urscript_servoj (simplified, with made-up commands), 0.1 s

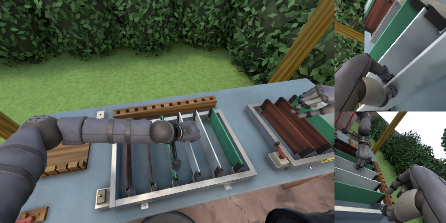R joints -4 62 34 77 124 -103 -76, 384 -499 277, 18 47 -87, 32 81 50, 10, tips 15 29 125, 15 65 125, 6 43 74, -10 41 66, -21 39 60. L joints 69 14 -99 106 35 -47 21, 423 -139 109, 31 -5 -95, -12 99 -10, 0, tips 14 -39 124, 22 -52 125, 8 -54 125, -10 -43 56, -22 -42 51. Torso joints 752. Base. Camera 126 -10 660, 64 -9 -76, -13 -99 0
right: servoj([-0.0724, 1.0857, 0.5888, 1.3386, 2.1703, -1.8053, -1.3202])
right: rq_move(227)
right: set_thumb([0.015, 0.029, 0.125])
right: set_index([0.015, 0.065, 0.125])
right: set_middle([0.006, 0.043, 0.074])
right: set_ring([-0.010, 0.041, 0.066])
right: set_little([-0.021, 0.039, 0.060])
left: servoj([1.2027, 0.2386, -1.7193, 1.8456, 0.6116, -0.8182, 0.3710])
left: rq_move(255)
left: set_thumb([0.014, -0.039, 0.124])
left: set_index([0.022, -0.052, 0.125])
left: set_middle([0.008, -0.054, 0.125])
left: set_ring([-0.010, -0.043, 0.056])
left: set_little([-0.022, -0.042, 0.051])
set_torso([0.752])
set_base([0.000, 0.000, 0.0000])

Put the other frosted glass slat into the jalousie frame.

right: servoj([-0.0655, 1.0888, 0.5794, 1.3299, 2.1713, -1.8057, -1.3240])
right: rq_move(228)
right: set_thumb([0.015, 0.029, 0.124])
right: set_index([0.015, 0.064, 0.125])
left: servoj([1.1648, 0.2315, -1.7341, 1.8074, 0.5779, -0.7920, 0.3661])
left: set_thumb([0.022, -0.074, 0.105])
left: set_index([0.019, -0.035, 0.116])
left: set_middle([0.004, -0.037, 0.115])
left: set_ring([-0.011, -0.043, 0.056])
set_base([0.000, 0.000, 0.0002])
